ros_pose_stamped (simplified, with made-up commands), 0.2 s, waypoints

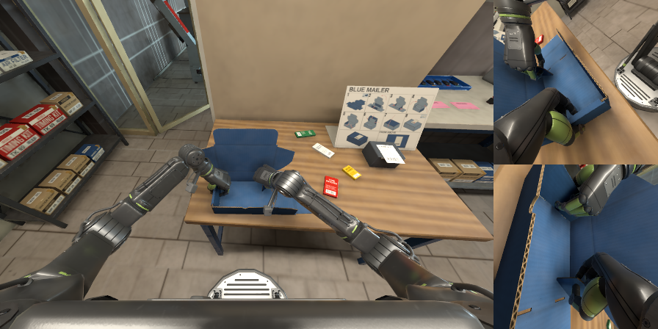R 484 -80 39, 37 -25 -89, 58 81 1, 0, tips 17 37 105, 19 51 108, 6 45 62, -11 43 56, -22 42 51. L 438 116 29, 0 23 -97, 0 97 23, 4, tips 16 -32 123, 17 -56 122, 6 -46 64, -10 -45 58, -21 -42 51. Base. Head 0 50. Camera 97 0 623, 64 0 -77, 0 -100 0
right_pose: {position: {x: 0.4843, y: -0.0803, z: 0.0390}, orientation: {x: 0.297, y: 0.927, z: -0.066, w: 0.221}}
right_gripper: {position: 0.0000}
right_thumb: {thumb_x: 0.0167, thumb_y: 0.0366, thumb_z: 0.1048}
right_index: {index_x: 0.0192, index_y: 0.0507, index_z: 0.1078}
right_middle: {middle_x: 0.0063, middle_y: 0.0451, middle_z: 0.0617}
right_ring: {ring_x: -0.0105, ring_y: 0.0432, ring_z: 0.0557}
right_little: {little_x: -0.0221, little_y: 0.0419, little_z: 0.0510}
left_pose: {position: {x: 0.4382, y: 0.1163, z: 0.0292}, orientation: {x: -0.002, y: 0.993, z: 0.116, w: 0.000}}
left_gripper: {position: 0.0035}
left_thumb: {thumb_x: 0.0159, thumb_y: -0.0323, thumb_z: 0.1235}
left_index: {index_x: 0.0171, index_y: -0.0557, index_z: 0.1221}
left_middle: {middle_x: 0.0062, middle_y: -0.0460, middle_z: 0.0639}
left_ring: {ring_x: -0.0103, ring_y: -0.0454, ring_z: 0.0583}
left_little: {little_x: -0.0214, little_y: -0.0415, little_z: 0.0508}
base: {forward: 0.0000, left: 0.0000, turn_left: 0.000}
head: {pan: 0.000, tilt: 0.872}

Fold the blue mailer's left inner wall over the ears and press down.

right_pose: {position: {x: 0.4821, y: -0.0806, z: 0.0290}, orientation: {x: 0.295, y: 0.928, z: -0.069, w: 0.215}}
right_gripper: {position: 0.0007}
right_thumb: {thumb_x: 0.0201, thumb_y: 0.0563, thumb_z: 0.0924}
right_index: {index_x: 0.0242, index_y: 0.0324, index_z: 0.0932}
right_middle: {middle_x: 0.0063, middle_y: 0.0448, middle_z: 0.0628}
right_ring: {ring_x: -0.0107, ring_y: 0.0435, ring_z: 0.0554}
right_little: {little_x: -0.0210, little_y: 0.0402, little_z: 0.0516}
left_pose: {position: {x: 0.4382, y: 0.1163, z: 0.0252}, orientation: {x: -0.009, y: 0.995, z: 0.101, w: -0.001}}
left_gripper: {position: 0.0037}
left_thumb: {thumb_x: 0.0158, thumb_y: -0.0302, thumb_z: 0.1235}
left_index: {index_x: 0.0165, index_y: -0.0578, index_z: 0.1221}
left_middle: {middle_x: 0.0062, middle_y: -0.0461, middle_z: 0.0649}
left_ring: {ring_x: -0.0103, ring_y: -0.0454, ring_z: 0.0593}
left_little: {little_x: -0.0217, little_y: -0.0407, little_z: 0.0523}
base: {forward: 0.0000, left: -0.0002, turn_left: -0.001}
head: {pan: 0.007, tilt: 0.871}
